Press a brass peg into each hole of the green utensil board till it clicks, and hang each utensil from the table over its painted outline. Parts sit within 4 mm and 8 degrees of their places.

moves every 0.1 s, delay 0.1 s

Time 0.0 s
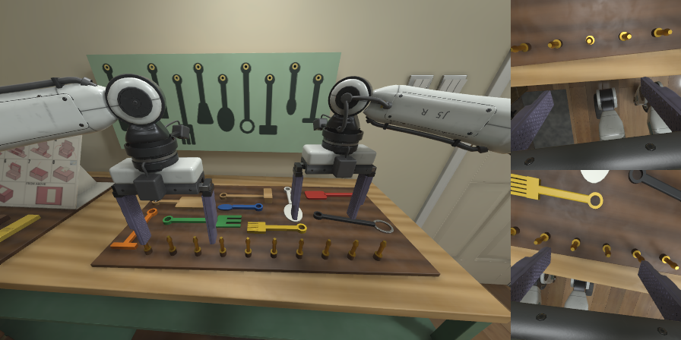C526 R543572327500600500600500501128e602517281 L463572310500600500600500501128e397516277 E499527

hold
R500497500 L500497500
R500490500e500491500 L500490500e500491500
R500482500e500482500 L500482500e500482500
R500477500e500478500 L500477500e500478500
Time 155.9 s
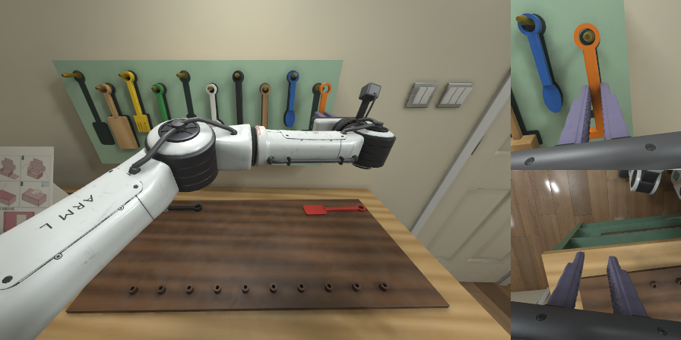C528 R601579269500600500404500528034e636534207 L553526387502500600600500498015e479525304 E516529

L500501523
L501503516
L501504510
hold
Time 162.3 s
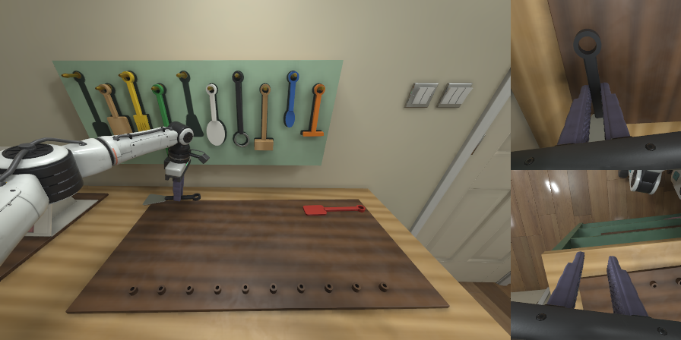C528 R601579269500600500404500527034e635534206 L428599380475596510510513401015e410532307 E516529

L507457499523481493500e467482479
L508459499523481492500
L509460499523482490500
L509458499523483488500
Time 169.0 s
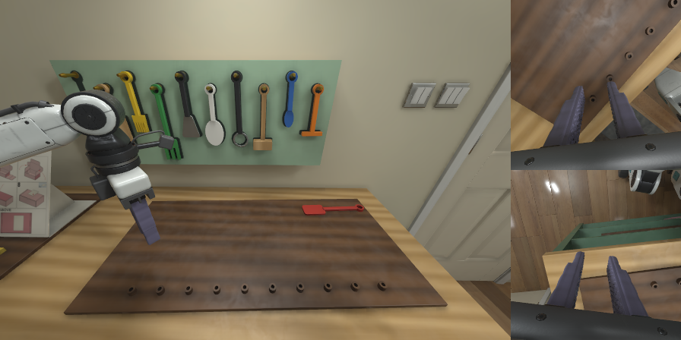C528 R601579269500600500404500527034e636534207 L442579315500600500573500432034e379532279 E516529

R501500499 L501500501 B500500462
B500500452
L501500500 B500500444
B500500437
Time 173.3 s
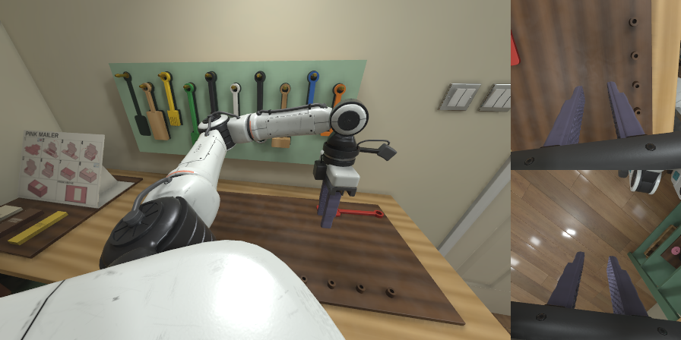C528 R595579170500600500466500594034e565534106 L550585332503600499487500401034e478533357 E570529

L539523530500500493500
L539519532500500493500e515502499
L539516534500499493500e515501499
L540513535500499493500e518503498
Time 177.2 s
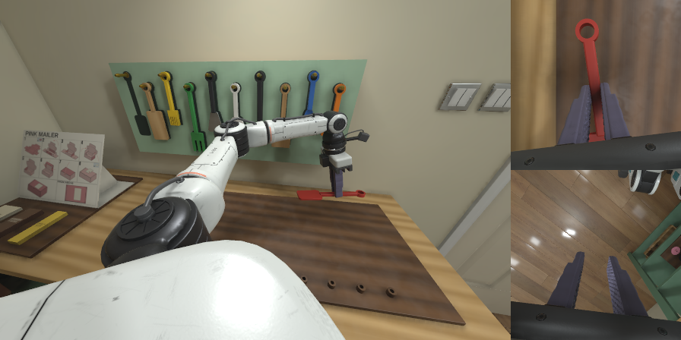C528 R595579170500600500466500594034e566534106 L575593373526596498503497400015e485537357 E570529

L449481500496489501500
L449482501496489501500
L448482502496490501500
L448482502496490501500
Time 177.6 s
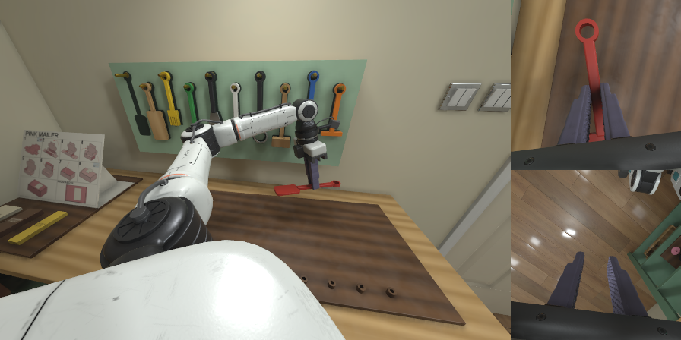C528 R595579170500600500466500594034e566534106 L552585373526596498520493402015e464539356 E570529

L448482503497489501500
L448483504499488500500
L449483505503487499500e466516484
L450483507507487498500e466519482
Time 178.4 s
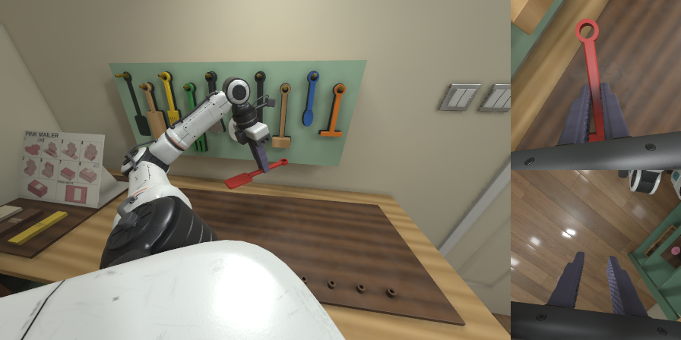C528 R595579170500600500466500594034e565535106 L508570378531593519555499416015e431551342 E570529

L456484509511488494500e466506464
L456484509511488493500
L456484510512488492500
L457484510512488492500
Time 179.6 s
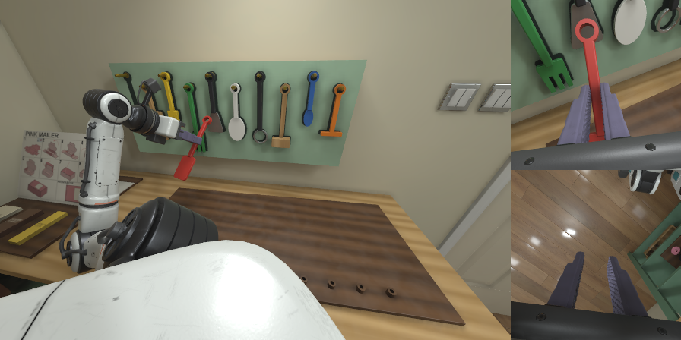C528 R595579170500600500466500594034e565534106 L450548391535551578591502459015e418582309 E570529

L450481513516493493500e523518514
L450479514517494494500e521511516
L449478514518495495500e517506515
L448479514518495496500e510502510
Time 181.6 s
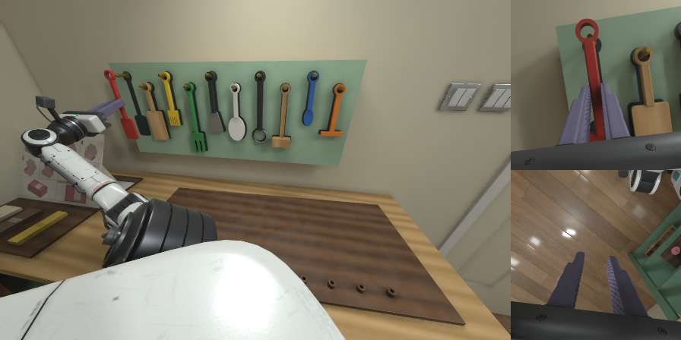C528 R595579170500600500466500594034e566534106 L377520418517474595598500483015e426574329 E570529

L505501525
L504501524
L503502517
L501504510
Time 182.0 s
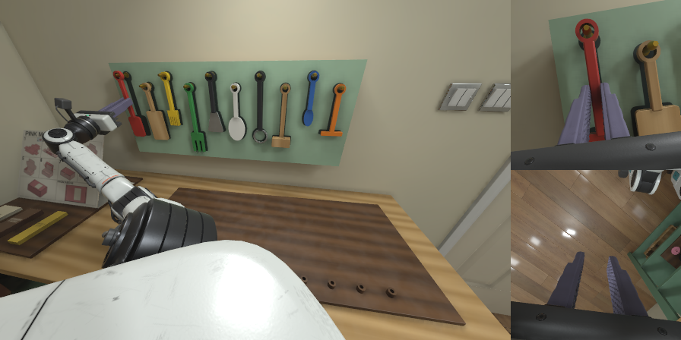C528 R595579170500600500466500594034e566534106 L379520428517471594598501482015e428572332 E570529

L500503505
hold
hold
L500500500500500500519
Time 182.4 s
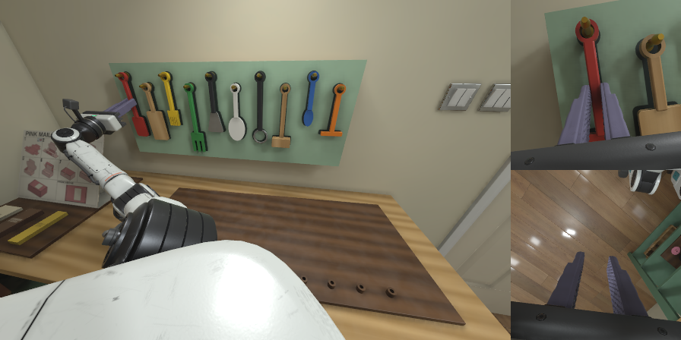C528 R595579170500600500466500594034e565534106 L380521430517471594598501482015e428571333 E570529

hold
hold
hold
L500500498
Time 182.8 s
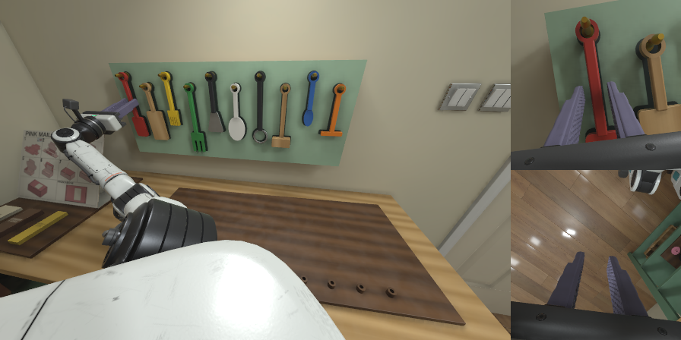C528 R595579170500600500466500594034e566534106 L380521430517471594598501482034e428571333 E570529

L498500486
L498501474499500500500
L513505469495500501500
L532509470491500502500
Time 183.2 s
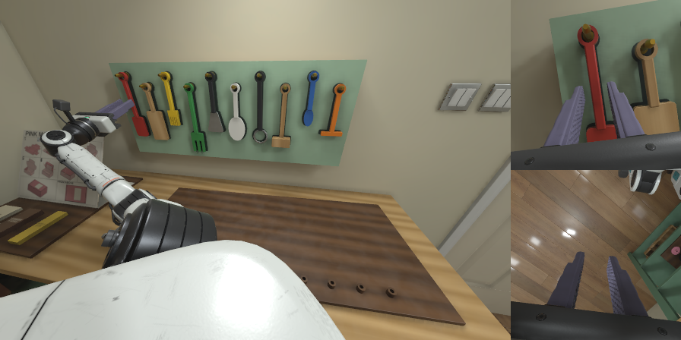C528 R596579170500600500466500594034e566534106 L380522423517473595598501483034e428574331 E570529

L539512477486501502500
L538513484483501503500
L536513486481501503500
L535513487481501503500
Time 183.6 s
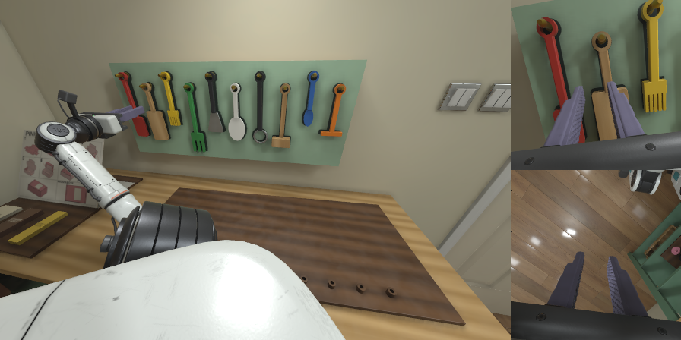C528 R595579170500600500466500594034e566534106 L398528412517499599599500483034e431585324 E570529

L535513487481501504500
L535514486481501504500
L534514485481501503500
L533514485481501503500
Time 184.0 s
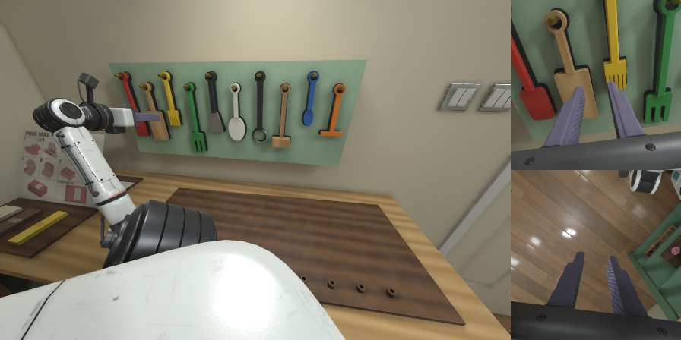C528 R595579170500600500466500594034e566534106 L411533407516524596599501483034e427584322 E570529

L534514485481501503500
L534514485481501503500
L533513484481501503500e487478501
L533514483481501503500e482474495
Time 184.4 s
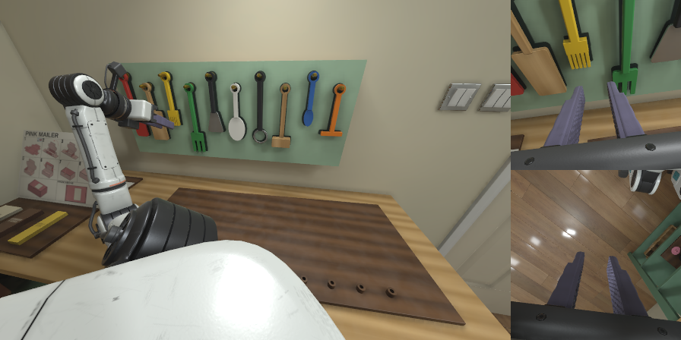C528 R595579170500600500466500594034e566534106 L426539400515551585598500483034e422578322 E570529

L533514482481501503500e481471494
L533514482481501503500e484468497
L533513483481501503500e485464497
L533513482482501503500e486460496
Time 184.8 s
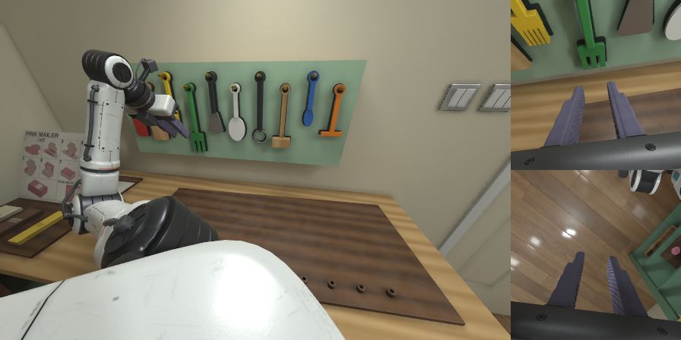C528 R595579170500600500466500594034e565535106 L442546391511576564598501482034e413561320 E570529

L532513481482500503500e490458498
L532513480481500502500e496460503
L532513481481500502500e500461507
L532513481481501502500e505462508
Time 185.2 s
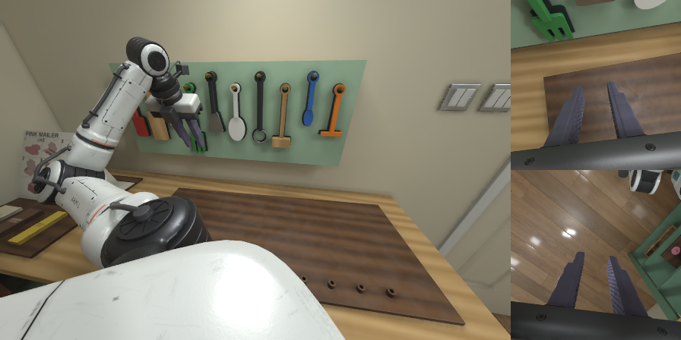C528 R595579170500600500466500594034e566534106 L456552382506592540598501483034e411543321 E570529

L532512480482501503500e510464512
L532512479482500503500e513469514
L535513478482500502500e515466512
L537514477483501502500e517464510
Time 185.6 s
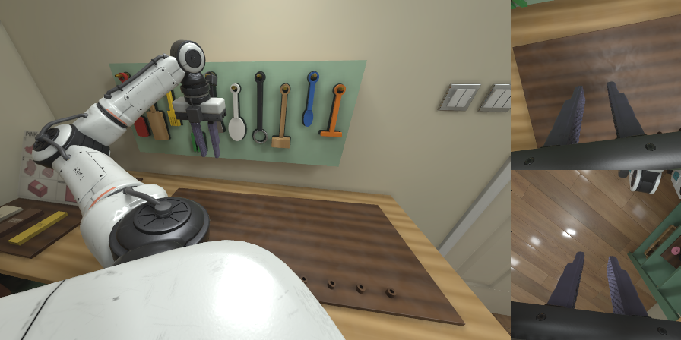C528 R595579170500600500466500594034e566534106 L471558373502599512598501482034e416527326 E570529

L541514476488501502500e517465507
L545516476494500500500e516468504
L546517475e517476506
L546517475499500499500e519490514
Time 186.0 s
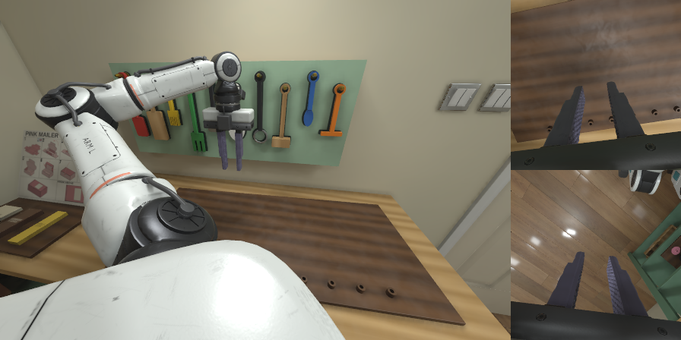C528 R595579170500600500466500594034e566534106 L487564363499600500598501482034e422516328 E570529

L546518475
L546518476
L545518475
L544518475
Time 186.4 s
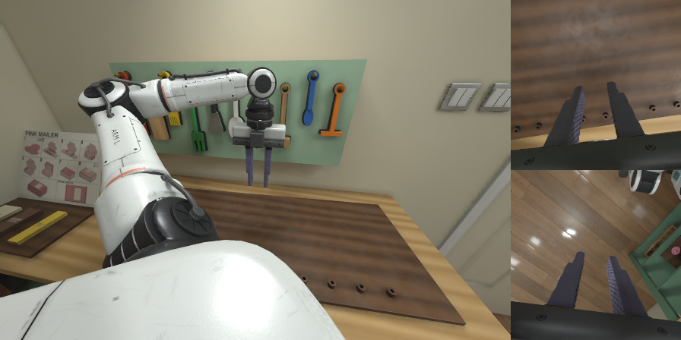C528 R595579170500600500466500594034e566534106 L507571352499600500598501482034e433514337 E570529

L539517478
L532514481
L520508488
L510504494e509507506
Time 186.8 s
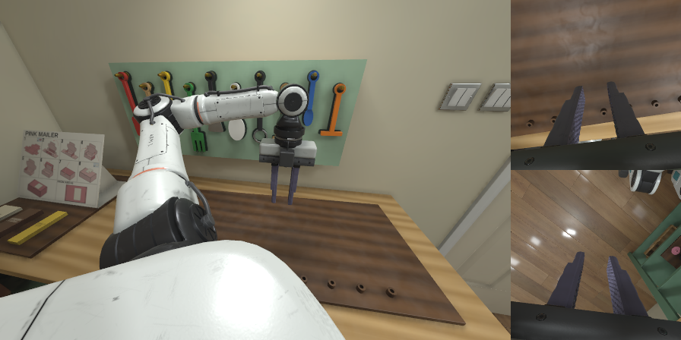C528 R595579170500600500466500594034e565534106 L523579342499600500598501482034e449522350 E570529

Le504505503
L502500500
hold
hold
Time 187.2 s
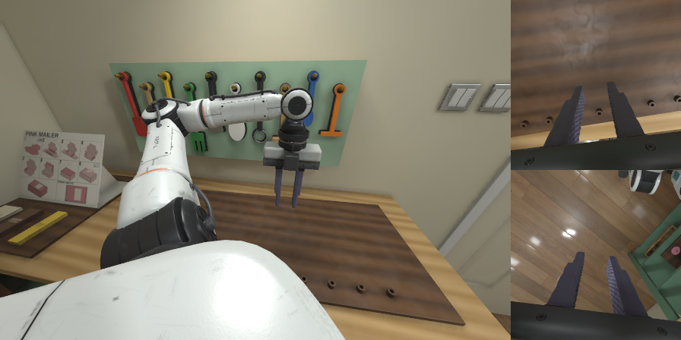C528 R595579170500600500466500594034e565535106 L524579341500600500598500482034e450523350 E570529

hold
hold
hold
hold
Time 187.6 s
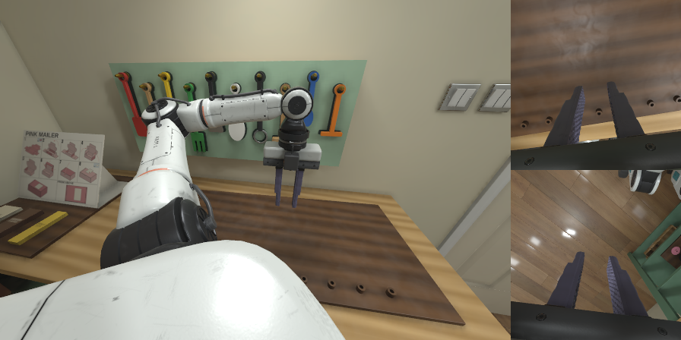C528 R595579170500600500466500594034e565535106 L524579341500600500598500482034e450524350 E570529

hold
hold
hold
hold
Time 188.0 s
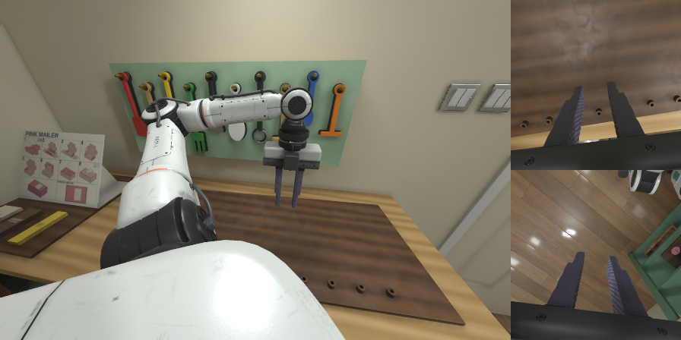C528 R595579170500600500466500594034e565535106 L524579341500600500598500482034e450524350 E570529

done
